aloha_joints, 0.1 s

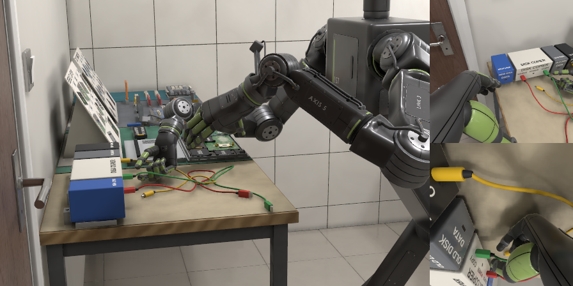R joints 34 18 -22 82 55 -69 152, 618 -88 47, 65 75 -11, -17 0 -99, 5, tips 15 32 124, 15 61 125, 6 44 74, -9 40 66, -21 39 60. L joints 36 56 -21 122 68 -71 58, 467 189 202, 1 -58 -82, -100 -2 0, 96, tips 15 12 123, 21 -106 124, 4 -106 125, -13 -107 122, -28 -104 102. Torso joints 440. Base. Camera 688 1448 515, -17 -95 -25, -98 18 -2
[0.635, 0.980, -0.374, 2.135, 1.194, -1.242, 1.006, 1.00, 0.015, 0.012, 0.123, 0.021, -0.106, 0.124, 0.004, -0.106, 0.125, -0.013, -0.107, 0.122, -0.028, -0.104, 0.102, 0.585, 0.307, -0.379, 1.424, 0.966, -1.208, 2.658, 0.06, 0.015, 0.032, 0.124, 0.015, 0.061, 0.125, 0.006, 0.044, 0.074, -0.009, 0.040, 0.066, -0.021, 0.039, 0.060, 0.440, 0.000, 0.000, 0.000]

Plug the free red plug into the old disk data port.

[0.636, 0.980, -0.374, 2.136, 1.195, -1.244, 1.006, 1.00, 0.015, 0.012, 0.123, 0.021, -0.106, 0.124, 0.004, -0.106, 0.125, -0.013, -0.107, 0.122, -0.028, -0.104, 0.102, 0.529, 0.386, -0.359, 1.580, 1.002, -1.252, 2.713, 0.06, 0.015, 0.032, 0.124, 0.015, 0.061, 0.125, 0.006, 0.044, 0.074, -0.009, 0.040, 0.066, -0.021, 0.039, 0.060, 0.439, 0.000, 0.000, 0.000]
